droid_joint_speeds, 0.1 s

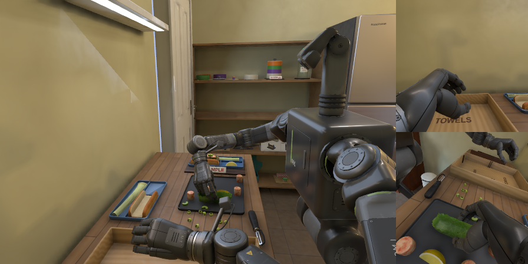R joints 42 58 -47 106 107 -83 -40, 325 -210 897, -37 4 -93, 10 99 0, 37, tips 15 20 124, 24 71 125, 6 72 126, -10 40 64, -21 39 58. L joints 42 69 -64 127 -25 -37 129, 487 181 1003, 58 -58 -57, -79 -22 -58, 29, tips 15 -25 125, 21 -69 126, 4 -69 125, -12 -70 121, -27 -72 109. Torso joints 308. Base. Camera 334 699 1404, 6 -96 -26, -100 -5 -2

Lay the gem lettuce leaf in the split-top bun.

[0.09, 0.03, 0.05, 0.07, 0.07, -0.08, 0.11, 0.78, 0.000, 0.000, 0.000, 0.000, 0.000, 0.000, 0.000, 0.000, 0.000, 0.000, 0.010, -0.008, 0.000, 0.000, 0.000, 0.00, 0.00, 0.00, 0.00, 0.00, 0.00, 0.00, 0.69, 0.000, 0.000, 0.000, 0.000, 0.000, 0.000, 0.000, 0.000, 0.000, 0.000, 0.000, 0.000, 0.000, 0.000, 0.000, 0.000, 0.000, 0.000, 0.00]
